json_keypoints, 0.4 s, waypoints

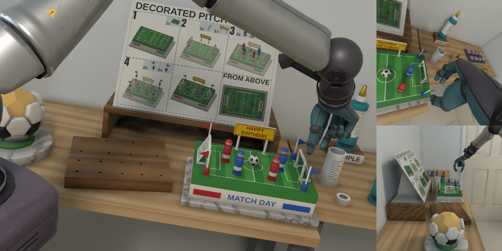R 590 -411 187, 2 6 -100, 95 -32 0, 33, tips 15 23 124, 24 71 126, 6 70 125, -10 39 64, -21 39 59. Camera -269 -376 540, 88 25 -40, 34 -93 15
{"arm": {"points": [587.3, -418.1, 306.5, 565.0, -402.0, 186.7, 615.3, -419.0, 186.8], "thumb": [15.1, 22.5, 124.3], "index": [23.9, 70.7, 125.6], "middle": [6.3, 70.5, 125.0], "ring": [-9.7, 39.5, 64.2], "little": [-21.2, 39.2, 58.5]}}

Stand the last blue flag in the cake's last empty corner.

{"arm": {"points": [536.5, -388.7, 397.0, 512.2, -367.5, 278.5, 564.3, -373.8, 278.3], "thumb": [15.1, 23.4, 124.2], "index": [24.0, 71.2, 125.1], "middle": [6.2, 71.2, 124.9], "ring": [-9.7, 40.6, 65.7], "little": [-21.2, 39.2, 59.5]}}
